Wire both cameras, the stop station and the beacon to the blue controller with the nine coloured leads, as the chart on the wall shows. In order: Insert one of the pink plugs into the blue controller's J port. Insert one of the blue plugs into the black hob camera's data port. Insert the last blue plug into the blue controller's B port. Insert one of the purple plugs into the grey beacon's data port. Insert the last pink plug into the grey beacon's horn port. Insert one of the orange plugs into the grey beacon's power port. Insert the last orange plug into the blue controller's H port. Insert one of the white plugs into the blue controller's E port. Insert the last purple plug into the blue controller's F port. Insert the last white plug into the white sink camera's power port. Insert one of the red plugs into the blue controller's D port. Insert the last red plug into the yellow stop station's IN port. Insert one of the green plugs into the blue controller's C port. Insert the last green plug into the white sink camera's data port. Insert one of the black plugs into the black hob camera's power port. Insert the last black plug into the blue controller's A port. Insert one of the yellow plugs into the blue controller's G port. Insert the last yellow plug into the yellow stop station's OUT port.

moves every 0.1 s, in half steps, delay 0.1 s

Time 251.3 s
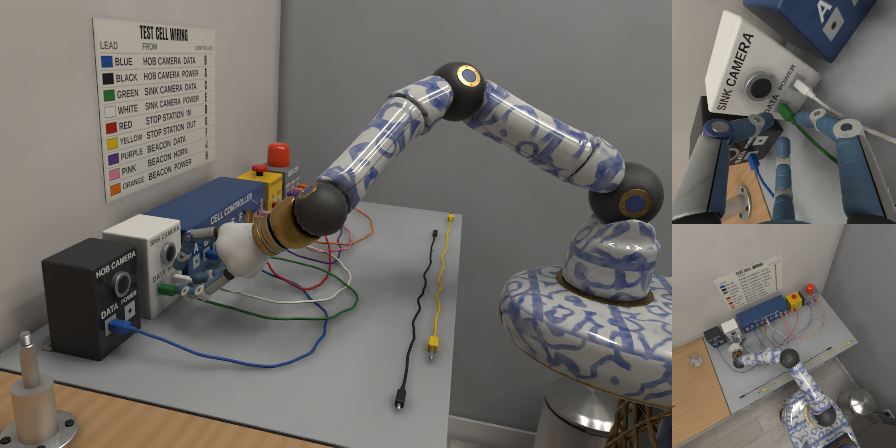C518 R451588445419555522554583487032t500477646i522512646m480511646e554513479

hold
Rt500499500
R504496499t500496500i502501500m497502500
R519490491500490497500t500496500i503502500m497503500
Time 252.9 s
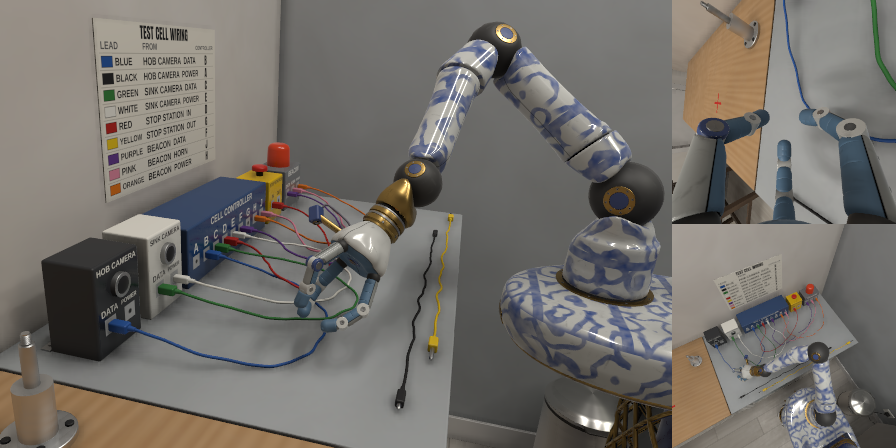C518 R503586418445564446545577545040t500472646i525514647m476514646e573496503

R591508452502442496500
R581514456502448496500
R570524464503454497500
R549532474503464497500
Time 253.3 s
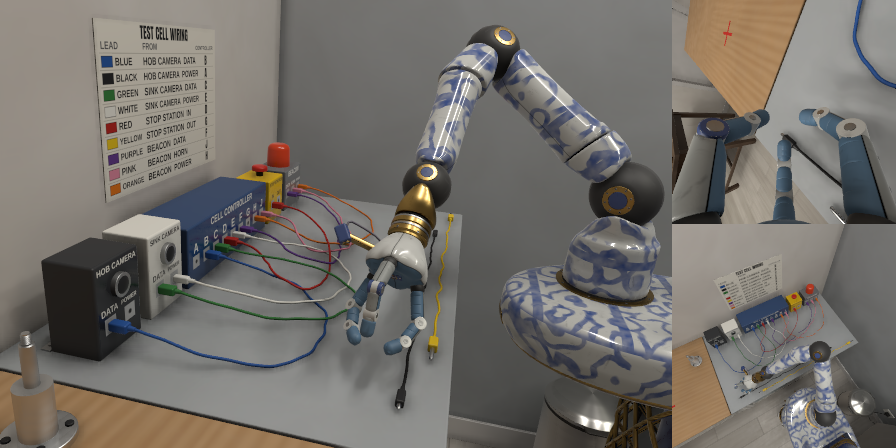C518 R524590406473566430523575562040t500472646i525514647m476514646e572498506

R528536483503474497500
R513524494500486497500
hold
hold
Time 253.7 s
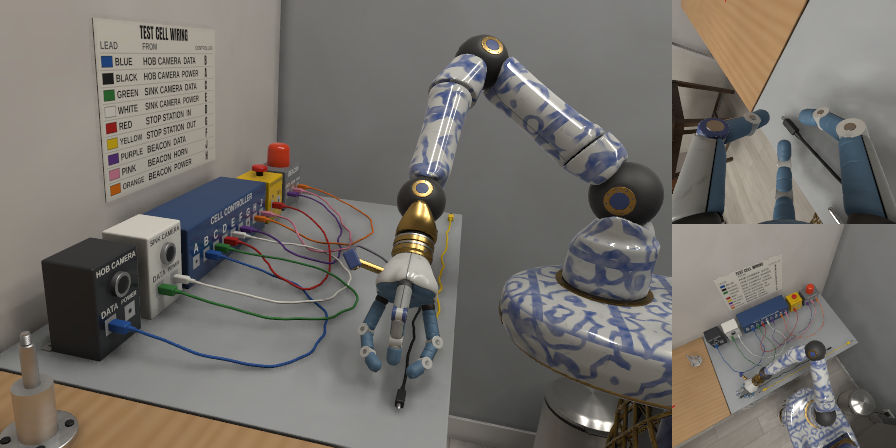C518 R528595404483567428516574565040t500472646i525514647m476514646e569502505

R499500499
R500502497t500502500i498499500m501499500
R508508490t500504500i496497500m503498500
R513518485
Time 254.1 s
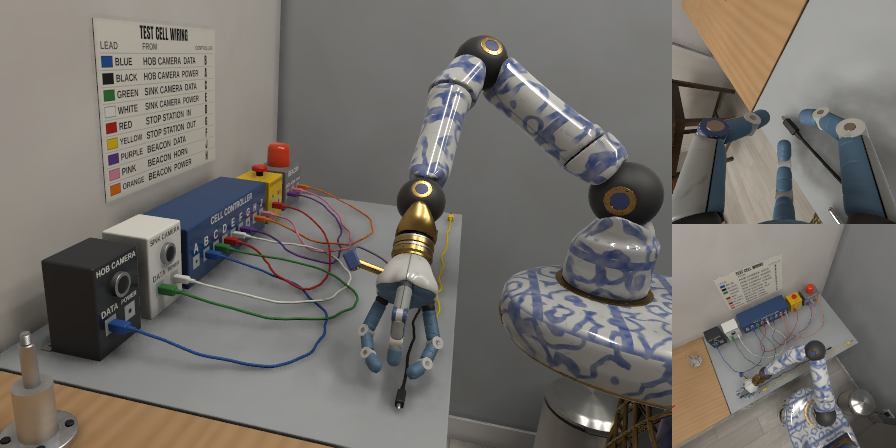C518 R528596404483567428516574565039t500473646i524514647m476514646e569502505

R513522485t500504500i496497500m503498500
R510522488t500504500i496498500m503498500
R506520495501502501500m503498500
R501518499t500500501m500499500
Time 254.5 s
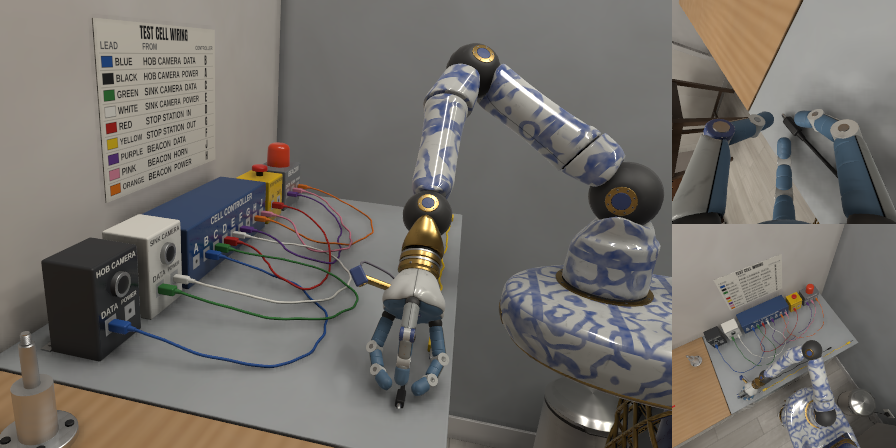C518 R530600401483567428516574565029t500478646i519511647m480512646e565506504

R500514500500500500500t500506498i491495496m508495497
R500512500t500501500i499500500m501499500
R500508500t500504499i495497498m505498499
Rt500498501i504502502m498502502
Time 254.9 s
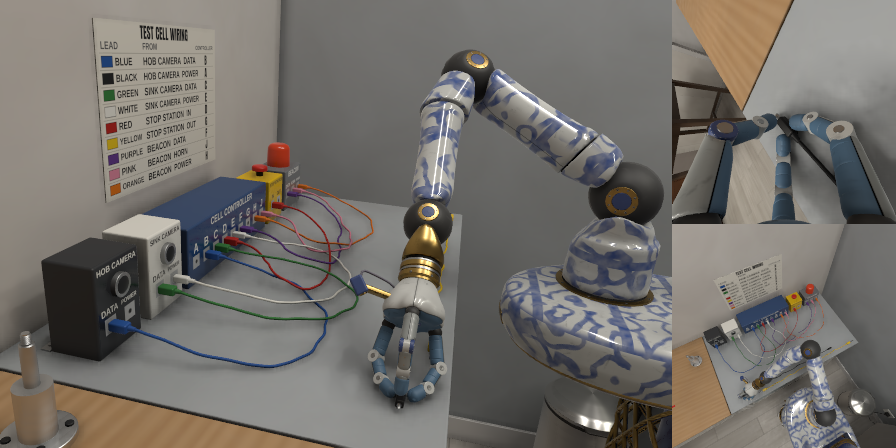C518 R531603401482567428516574565018t500482646i514507645m485507645e563509504

Rt500501501i501502502m499502502
Rt500501500i499501501m501502501
R500504500t500509496i491496496m509497496
Rt500515492i483491490m517492490
Rt500499501i503503502m499503502
Rt500493504i505506504m496505504
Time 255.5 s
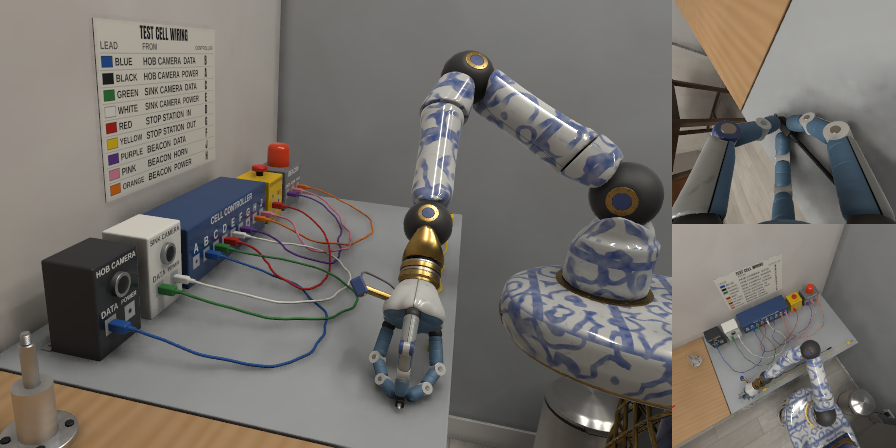C518 R531604401482567428516574565006t500492642i511503643m488504643e563509504

R500502500t500493504i500504502m499504502
Rt500506497i489496494m510497495
Rt500516492i480491488m518492489
R500506500t500513493i482493489m517493490
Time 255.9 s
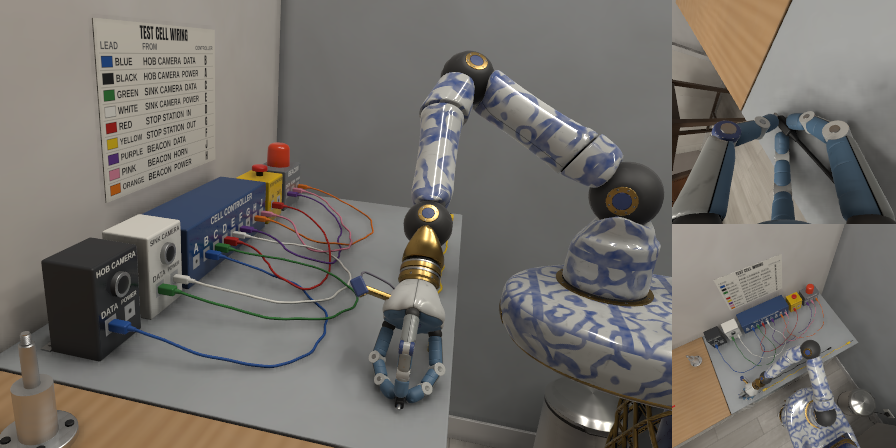C518 R531604401482567428516574565009t500488644i511503644m488504644e563509504

Rt500506497i485495492m514496492
Rt500503498i488497493m512498494
Rt500505497i484496491m515496492
R500504500t500514491i474490481m526490482
Rt500519487i469487474m531487475
Rt500520487
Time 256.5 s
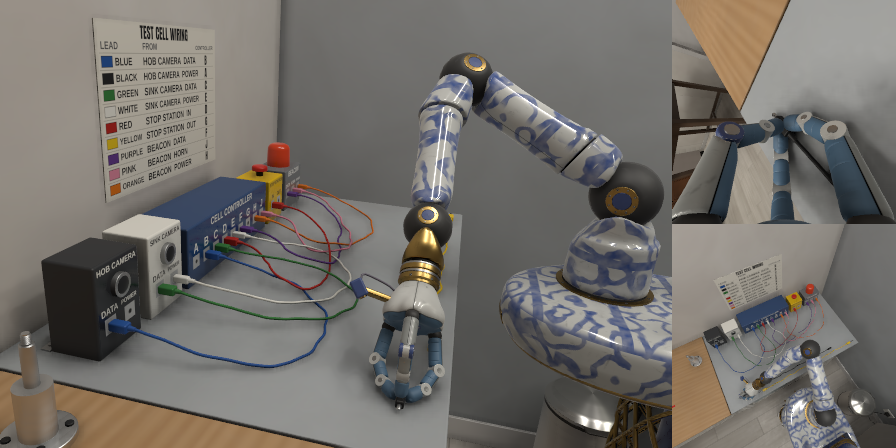C518 R531604401482567428516574565005t500491642i510501643m489502643e563510504

R500502500
R500498500i469488474
R500494500t500518488
R500490500
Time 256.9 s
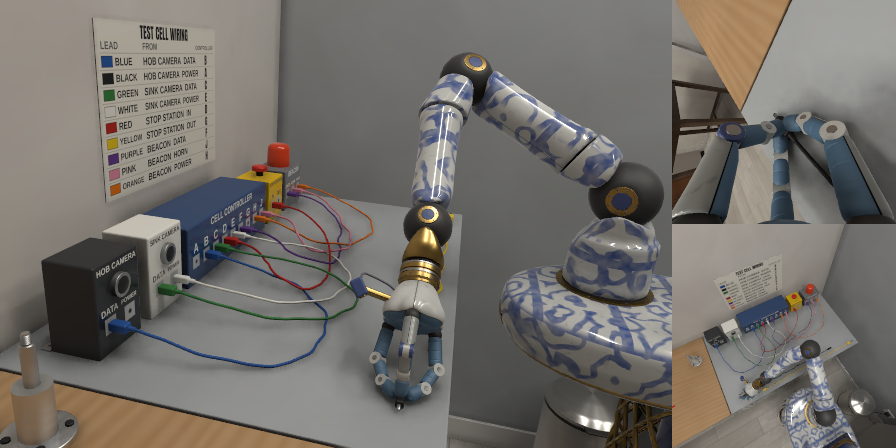C518 R530604401482567428516574565003t500494641i510501643m489502643e563509504

R500488500t500516489m531488474
R500484500
R500476500
R501466499
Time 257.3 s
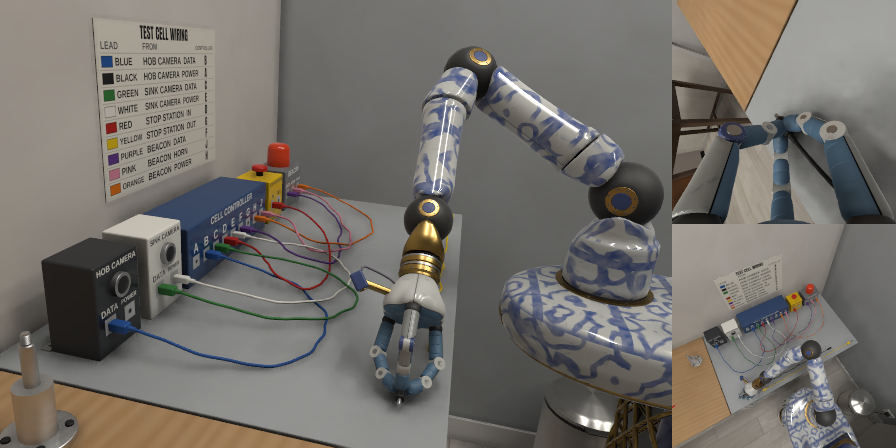C518 R530600401482567428516574565003t500494641i510502643m489502643e565506503

R501462499i468488473m532489474
R500464500
R500468500
R500480500
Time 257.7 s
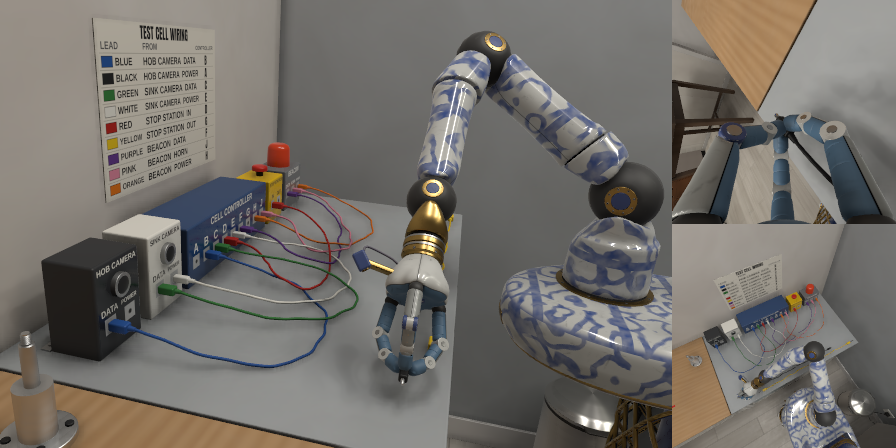C518 R531592401482567428516574565002t500494641i510502643m489502643e570499502

Rt500515490
hold
hold
R488488505499510501500t500514490i467489472m533489473
R473476509499520501500
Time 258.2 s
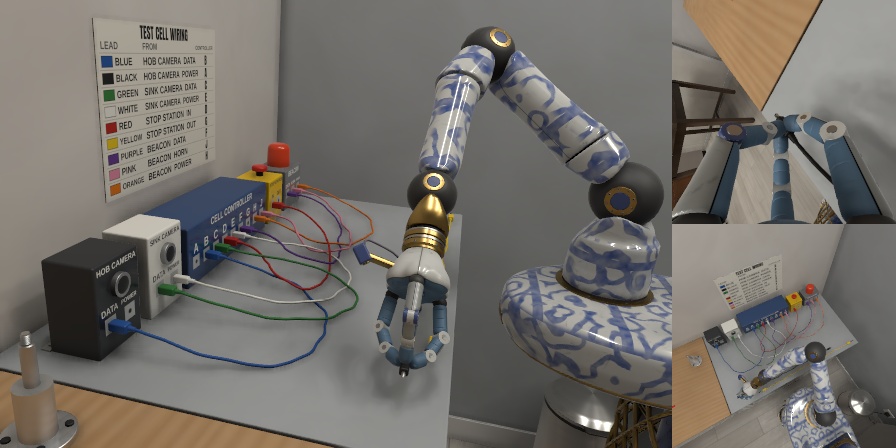C518 R531592401482567428516574565002t500494641i510502643m489502643e570498502

R458474514499530501500
R444480519497540500500t500514491m533490473
R432486521496544501500
R425492522497546503500
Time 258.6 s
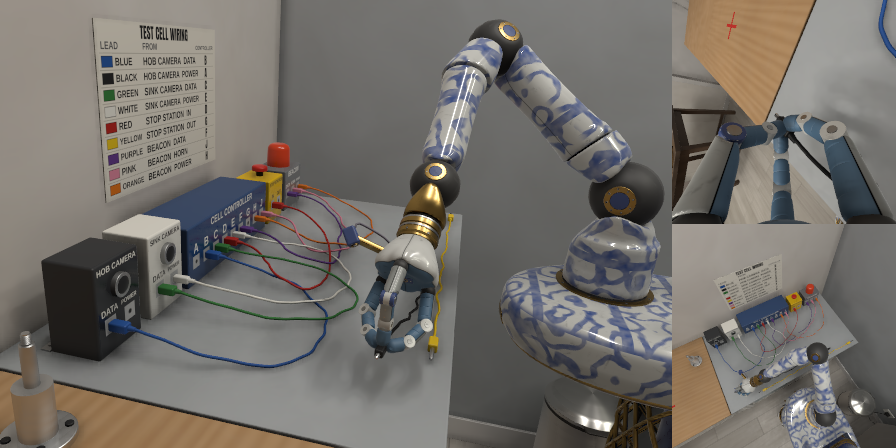C518 R521587404467566433529575559002t500495641i510502643m489502643e573495502

R424498523498548504500t500513491e491496473
R424498523498550504500i466489471e487496465
R424498521498550504500m534489472e482502462
R423500522500550503500t500513492e478506458
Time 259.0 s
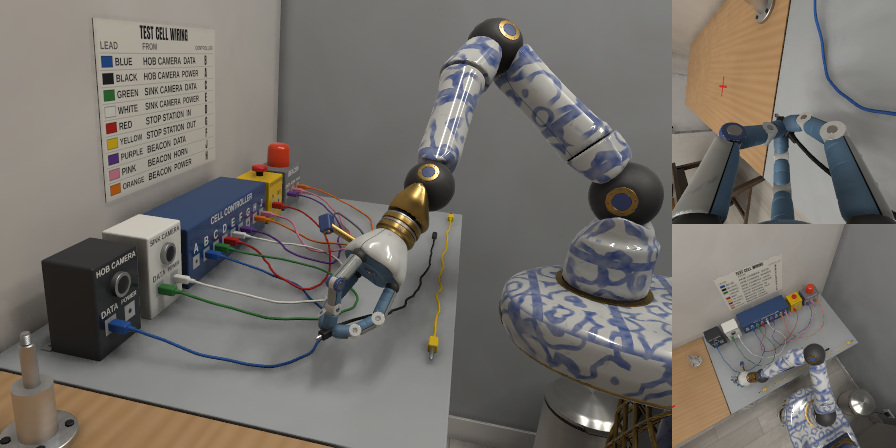C518 R502585410442563449548577542002t500495641i510502643m489502643e570495496

R421502523500548503500t500512492e477508454
R423504522500548503500
R421504520500550503500
R421504520500550503500i466489470m534489471
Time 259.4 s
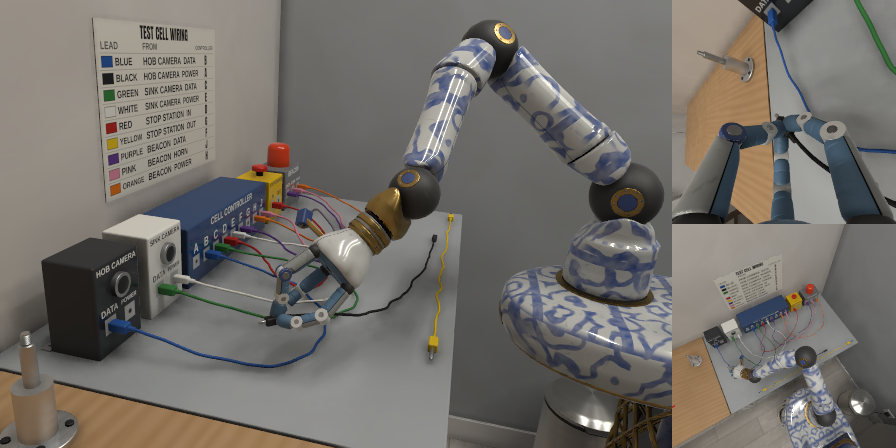C518 R485586416427562472558578522002t500495641i510502643m489502643e565498485

R421506520501550504500
R421508520501548504500t500512493i465489470
R423510519501544504500t500511493
R425514519501540504500
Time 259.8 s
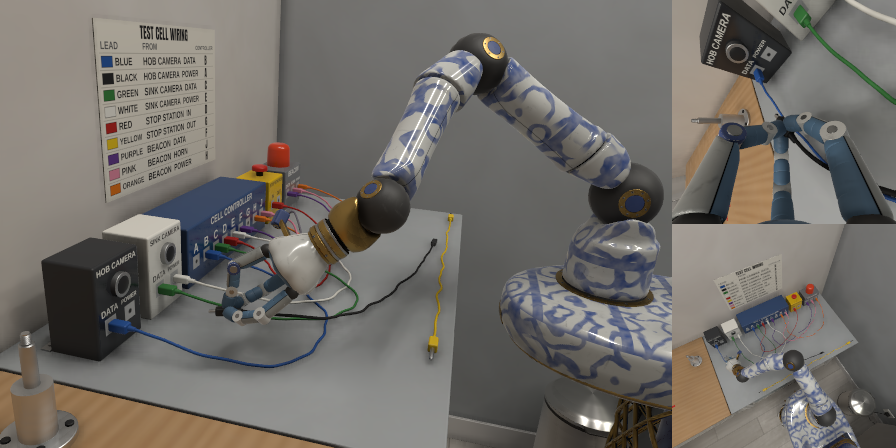C518 R469587420421561496561580503002t500495641i510502643m489502643e559503477

R434520517501532504500m535490471
R444524513501522501500
R456522511501516501500i465489469m535490470
R464520508501512501500
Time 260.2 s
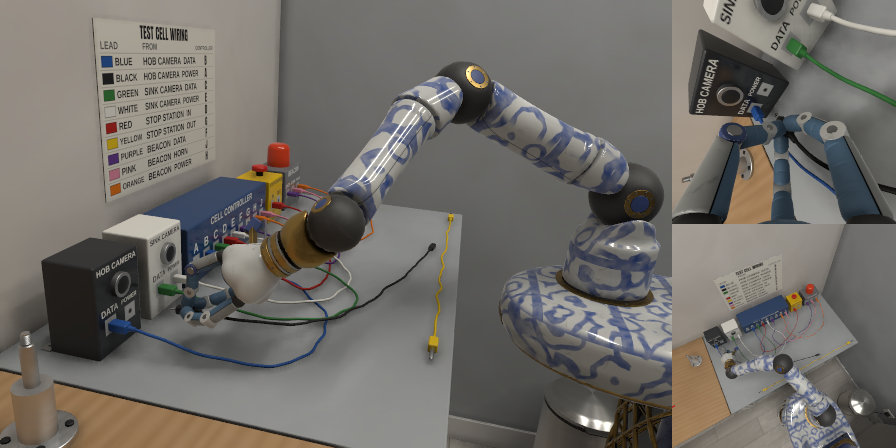C518 R454591425421559517558580488002t500495641i510502643m489502643e551517467

R479512503
R493504501t500510494
Ri464489469
hold
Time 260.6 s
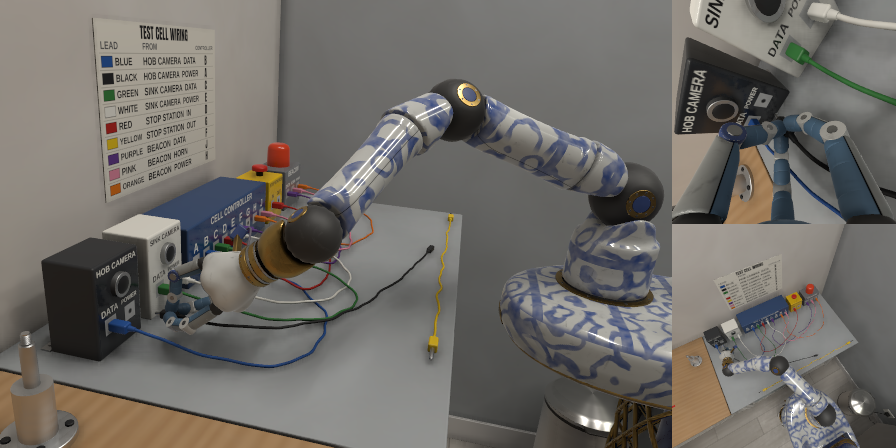C518 R450593426422559520557581486002t500495641i510502643m489502643e550520465

R497500500
R486502499501500501500i464489468
R475502499
R469502501
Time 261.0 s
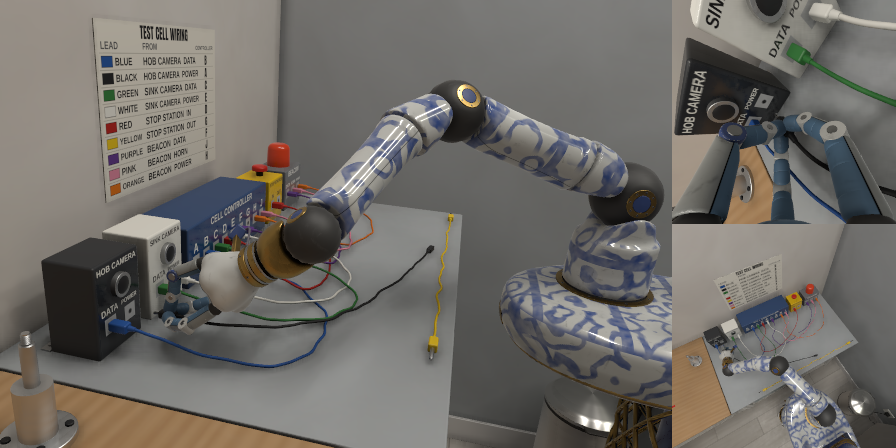C518 R449594426421559520557581486002t500494641i510502643m489502643e550521465

R470502503t500509494
R474502502m536490469
R481500503i464490468
R491498502t500509495
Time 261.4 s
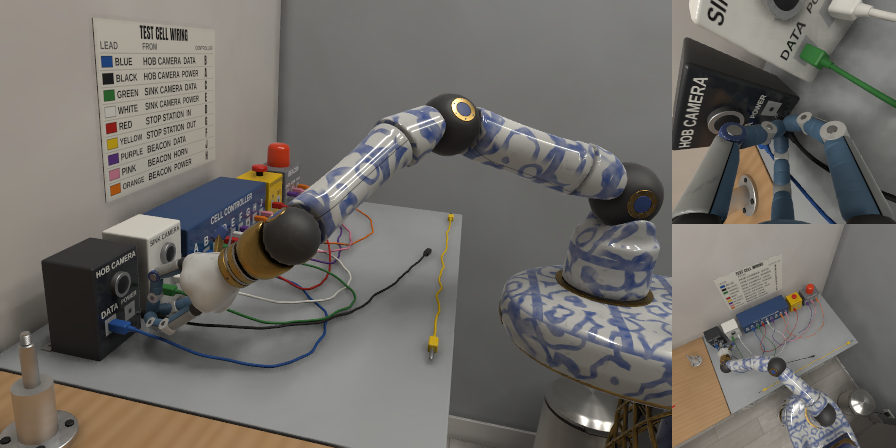C518 R442594426422559520557581487002t500494641i510502643m489502643e548526462

Ri464490469m535490470
hold
Ri464490468
R499500501m536490469
R496500501t500508495
